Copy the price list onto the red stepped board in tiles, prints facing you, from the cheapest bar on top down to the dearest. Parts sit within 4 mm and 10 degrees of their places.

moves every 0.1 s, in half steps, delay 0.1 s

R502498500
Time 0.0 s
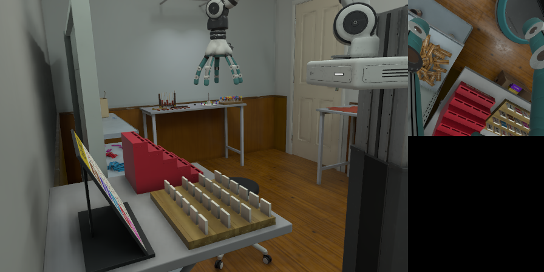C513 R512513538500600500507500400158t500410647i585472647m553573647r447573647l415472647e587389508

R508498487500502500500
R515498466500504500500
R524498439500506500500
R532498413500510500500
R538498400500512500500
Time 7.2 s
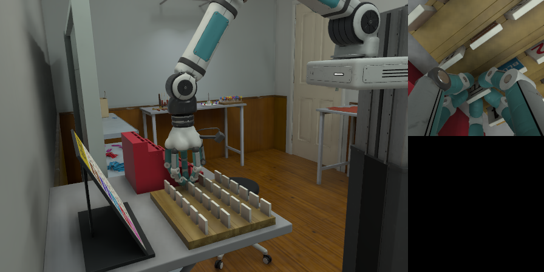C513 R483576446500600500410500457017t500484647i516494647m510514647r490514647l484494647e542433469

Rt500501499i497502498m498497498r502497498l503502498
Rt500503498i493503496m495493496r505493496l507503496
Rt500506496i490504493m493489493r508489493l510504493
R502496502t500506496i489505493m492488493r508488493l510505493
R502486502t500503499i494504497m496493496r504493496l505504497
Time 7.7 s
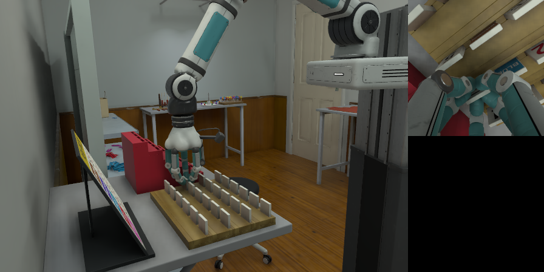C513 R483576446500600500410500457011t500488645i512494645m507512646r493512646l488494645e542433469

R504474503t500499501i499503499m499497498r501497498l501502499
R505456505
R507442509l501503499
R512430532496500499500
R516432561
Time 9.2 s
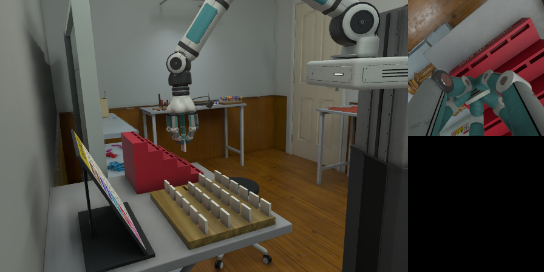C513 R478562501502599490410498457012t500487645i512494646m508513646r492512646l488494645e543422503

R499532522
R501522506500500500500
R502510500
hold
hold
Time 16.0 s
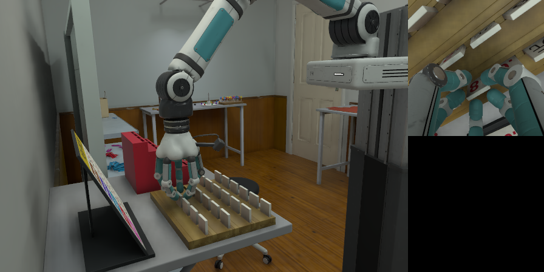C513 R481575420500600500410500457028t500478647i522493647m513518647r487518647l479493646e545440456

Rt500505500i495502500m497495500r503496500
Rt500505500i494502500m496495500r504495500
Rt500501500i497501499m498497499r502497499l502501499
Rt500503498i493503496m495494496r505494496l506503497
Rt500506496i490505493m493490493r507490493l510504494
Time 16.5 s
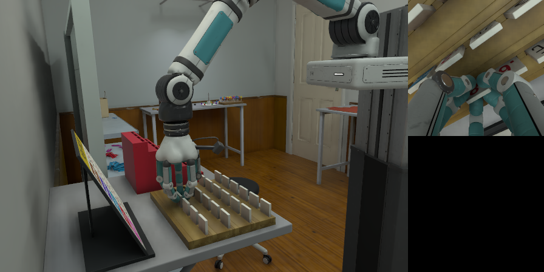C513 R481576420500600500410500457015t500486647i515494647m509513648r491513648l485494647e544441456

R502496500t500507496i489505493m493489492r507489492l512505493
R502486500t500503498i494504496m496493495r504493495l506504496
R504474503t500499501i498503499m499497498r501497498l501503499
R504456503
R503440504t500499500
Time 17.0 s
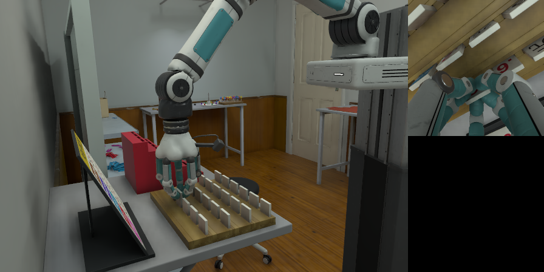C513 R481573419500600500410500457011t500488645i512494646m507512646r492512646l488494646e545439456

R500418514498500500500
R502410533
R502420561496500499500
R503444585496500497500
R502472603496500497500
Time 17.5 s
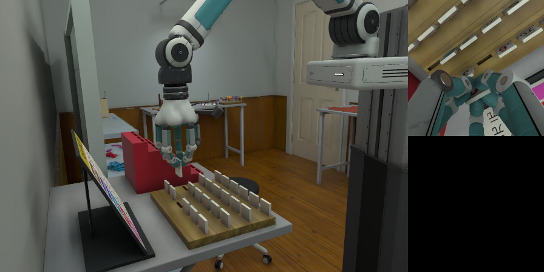C513 R481554426500600498410499457012t500487645i512494646m508512646r492512646l487494646e550424463

R501496609496500497500
R501510611496500499500
R503514611
R503514611498500500500
R503514609496500497500
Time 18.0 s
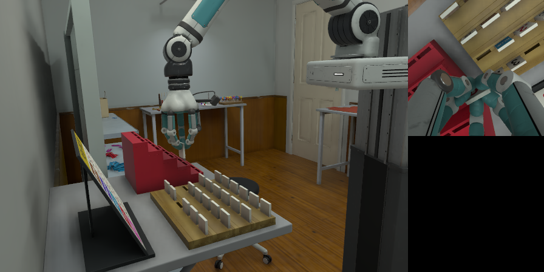C513 R481553455501600494410499457012t500487645i512494646m508512646r492512646l487494646e550417478

R503514609496500497500
R503518609496500499500
R502524605
R503532595498500500500
R503538571
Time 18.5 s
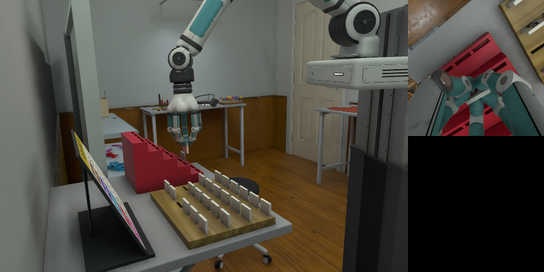C513 R482558483502600491410498457012t500487645i512494646m508512646r492512646l487494646e546418493

R502540547498500500500
R501532522
R501520508
R502510500
hold
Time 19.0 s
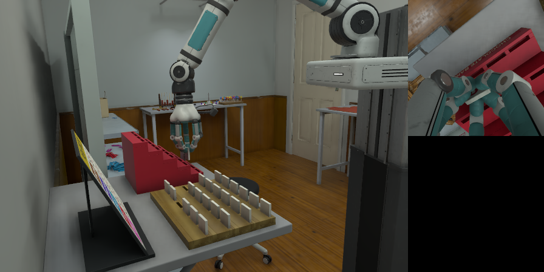C513 R482568495503599489410498457012t500487645i512494646m508512646r492512646l487494646e542424500

hold
hold
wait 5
R504504503
R504508503
R501510504
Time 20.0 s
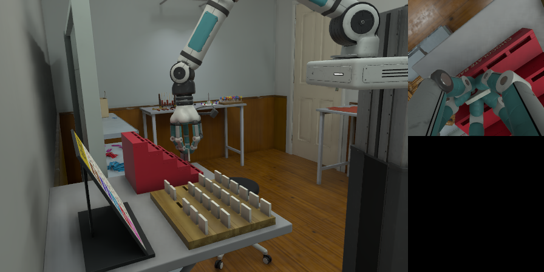C513 R482568494503599489410498457012t500487645i512494646m508512646r492512646l487494646e542424499

R499508508
R499508510
R499508508
R502508500506500503500
R505508495511500506500
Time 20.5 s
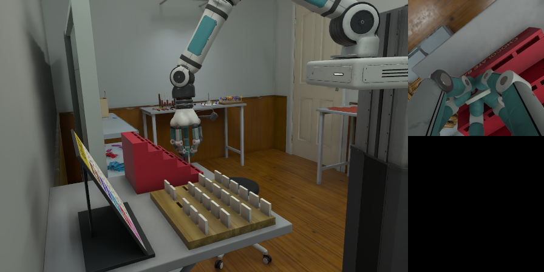C513 R482571496503599489410498457012t500487645i512494646m508512646r492512646l487494646e540427500

R507506491513500506500
R505506493513500506500
hold
hold
hold
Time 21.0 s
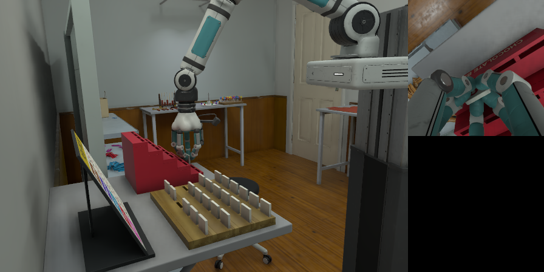C513 R482573494498600499410498457012t500487645i512494646m508512646r492512646l487494646e541426496

hold
hold
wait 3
R504498503i499503499r501497499l501503499
R506500503t500496501i503501500m502501500r498501500l497501500
Rt500492501i507500500m505504500r496504500l493500500
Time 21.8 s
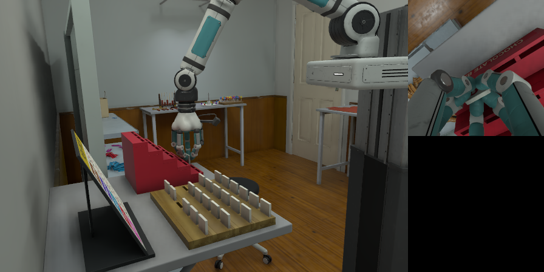C513 R482573494499600499410498457012t500487645i512494646m508512646r492512646l487494646e541426496

R504498503t500491502i509500501m505505501r495505501l492500501
Rt500494501i508499501m505505501r495505501l492499501
R502494502
R502484500i501500500m501501500r499501500l498500500
R504474501
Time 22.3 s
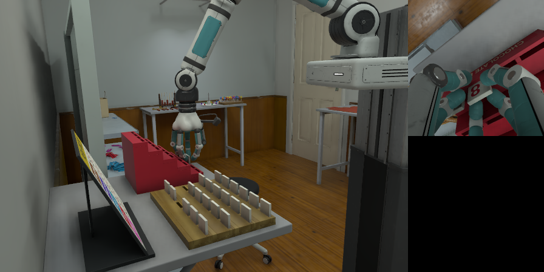C513 R482573495499600499410498457030t500478647i522493647m513519647r486519647l478493647e541425496

R505458493
R507450481
R513460445l501500500
R522480412
R526494395
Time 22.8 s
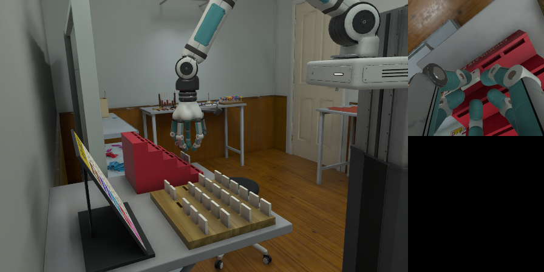C513 R484563489498600499410498457030t500478647i521493646m513518647r486518647l478493646e546419493

R529502391
R527504391
R527502393500500498500
R527502393
R529502393
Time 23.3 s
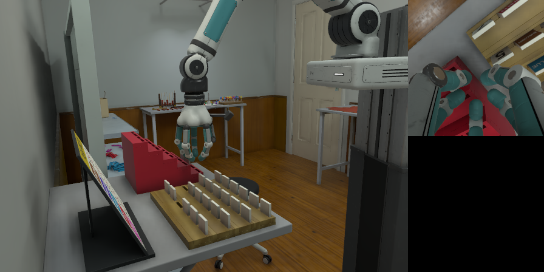C513 R491564459499600500410499457030t500478647i521493646m513518647r486518647l479493646e549418477

R529502393
R527502393
R526504395
R526502395
R526502397
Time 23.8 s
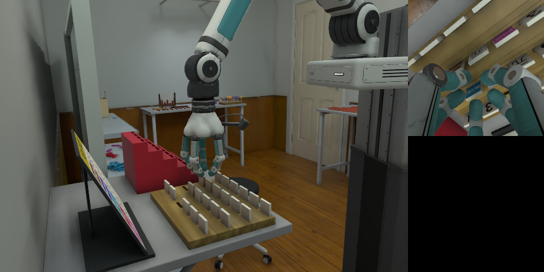C513 R498565430499600500410499457030t500478647i521493646m513518647r486518647l479493646e553422461

R525506404
R521512422
R516520444500500498500
R510520471
R505518493
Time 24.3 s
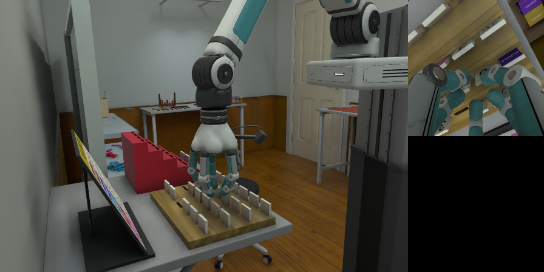C513 R503568406500600501410500457030t500478647i521493646m513518647r486518647l479493646e556429449

hold
R502500502
hold
R502498502
R502500502
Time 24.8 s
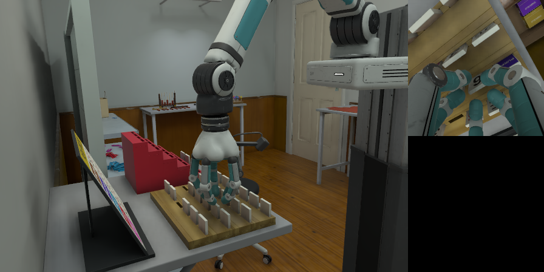C513 R504571405500600501410500457030t500478647i521493646m513518647r486518647l479493646e556431447

R500506502
R500512502
R502518502
R502518502t500502500i499500500m499498500r502498500l501500500
R500512500t500505500i495501500m497495500r504495500l505501500
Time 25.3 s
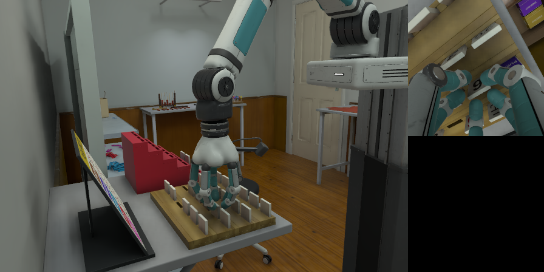C513 R503575405500600501410501457029t500478647i521493646m513518647r487518647l479493646e554434447

R500506500t500508500i492502500m495493500r505493500l508502500
R500502502t500505500i495502500m496495500r504495500l505502500
R502500502t500505500i495502500m496495499r502497499l505502500
Rt500501499i498501499m498497498r502497498l502502499
Rt500504498i494503496m495494496r504493496l506503496
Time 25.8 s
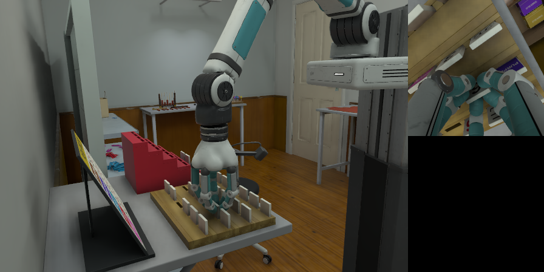C513 R503576404500600500410500457015t500486647i515494647m509513648r491513647l485494647e554435446

Rt500506496i490505493m493490493r507490493l510504493
R502496502t500507496i489505493m492489492r508488492l511505493
R502488502t500502499i494504497m496493496r505492496l506504497
R502476502t500499500i499503499m499497498r502496498l502503499
R502458502
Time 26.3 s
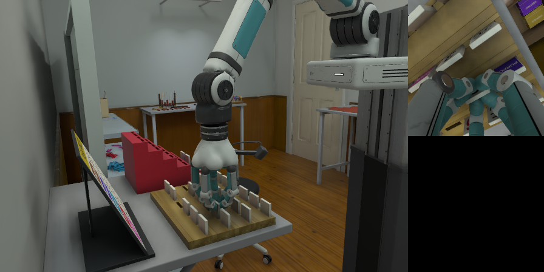C513 R503575404500600500410500457010t500489645i512494645m507512646r492512646l488494645e554435446

R501442504t500499500i498503499r502496498l502503499
R500422512498500500500m498496498
R497412526496500499500
R491420551496500499500
R486442575496500499500
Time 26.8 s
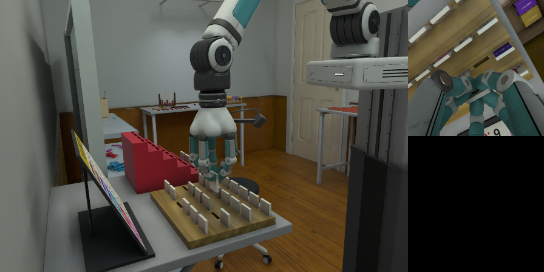C513 R502557408500600498410499457012t500487645i513493646m508512646r492512646l487493646e558423452

R482470592
R480494600498500498500
R482510603496500497500
R482514603
R482516603498500500500
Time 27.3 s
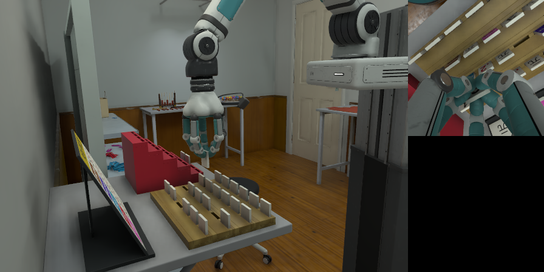C513 R497553433501600495410499457012t500487645i513493646m508512646r492512646l487493646e557414466

R482516603498500500500
R480518602496500499500
R480518600
R482518601498500500500
R482518601498500500500
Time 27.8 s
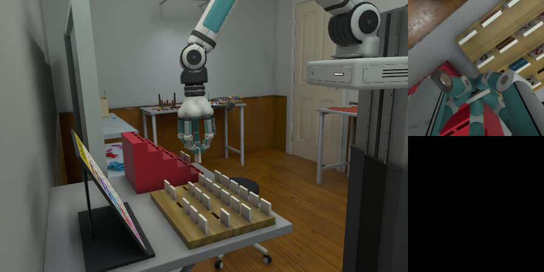C513 R491558460502600492410499457012t500487645i513494646m508512646r492512646l487493646e551415479

R483520599498500500500
R484522591498500500500
R486524573498500500500
R491526553498500500500
R496522528
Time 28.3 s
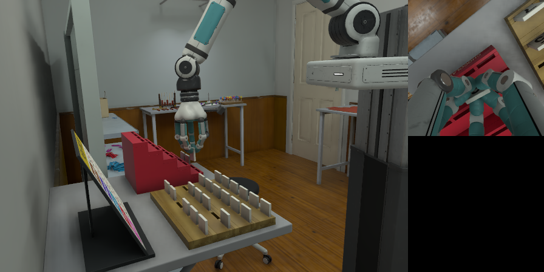C513 R487564483503599489410498457012t500487645i513494646m508512646r492512646l487493646e546419492

R501516510
R502508502
R502502500
hold
hold
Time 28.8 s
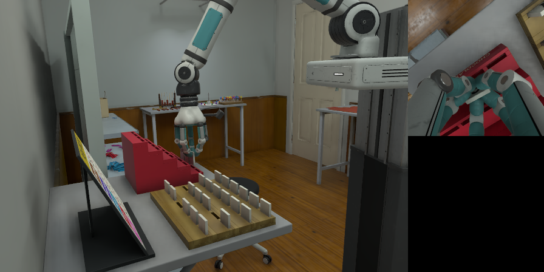C513 R486568485503599489410498457012t500487645i513494646m508512646r492512646l487493646e543422494

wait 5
R504502503
R503508504
R501510506
R499508508
R499508510
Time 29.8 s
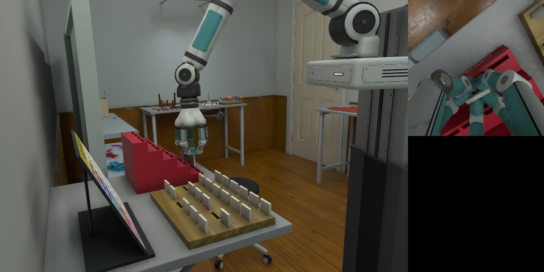C513 R486570485503599489410498457012t500487645i513494646m508512646r492512646l487493646e542423495

R499508508
R502508500506500503500
R505508495511500506500
R507506491513500506500
R507504495513500506500
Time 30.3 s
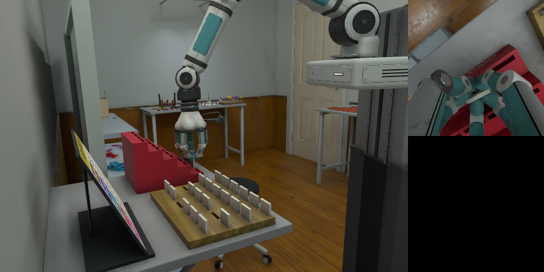C513 R486572486501600493410498457012t500487645i513494646m508512646r493512646l488494646e542424493

R503502496
R502500500502500502500
hold
hold
hold
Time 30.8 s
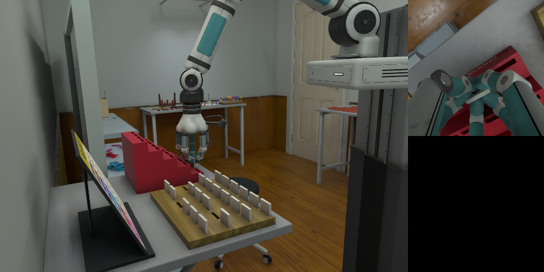C513 R487573485498600499410498457012t500487645i513494646m508512646r492512646l488494646e542424491

hold
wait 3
R504498503i498503499
R504500503t500497501i501502499m501499499r499499499l498502499
R504500503t500493501i506500500m504503500r496504499l494500500
R504498503t500491502i508500501m505506501r495506500l491500501
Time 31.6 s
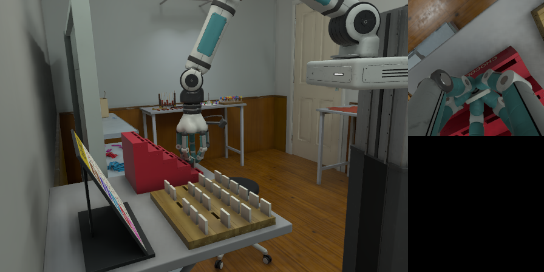C513 R487573485498600499410498457014t500486645i513493645m508513646r492513646l487493645e542424491

R504496503t500493501i509500502m505505501r495505501
R504494503
R502486502i502499500
R502474500
R505458493
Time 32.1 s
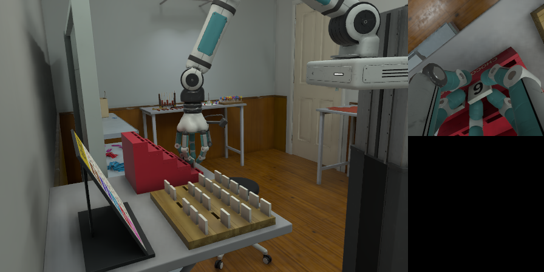C513 R487572485498600499410498457029t500477647i522493647m513518647r487518647l479493647e543423491

R511450479
R521460448
R532482415
R538498396500500498500
R541504392
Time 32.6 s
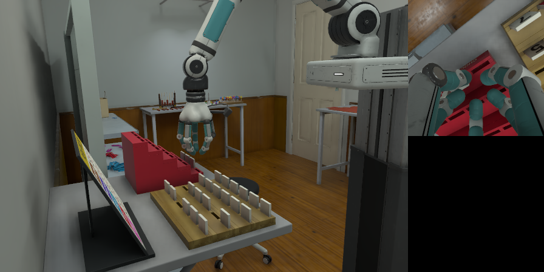C513 R492563471498600499410498457029t500477647i522493646m513518647r487518647l478493647e550416482

R540504394
R540504396
R540504396500500498500
R540504396
R538506400
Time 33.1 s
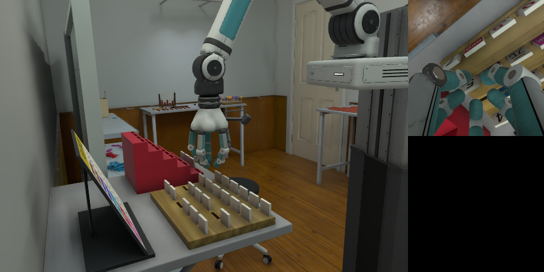C513 R502564445499600500410500457029t500477647i522493646m513518647r487518647l478493647e553417469

R537508408
R530514425
R521518446
R512520471
R505518491
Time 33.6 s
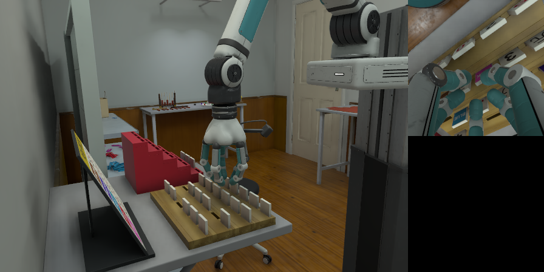C513 R510569421500600501410500457029t500477647i522493646m513518647r487518647l478493647e557422455

R502510500
hold
hold
R502504502
R500512502
